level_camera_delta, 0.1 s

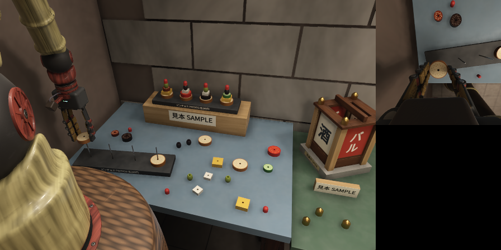R -393 559 756, 0 100 0, 96 0 -26, 51. Base. Camera 685, -3 58 81, 100 5 0

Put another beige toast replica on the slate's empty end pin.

R500503500500500500495 B500500500
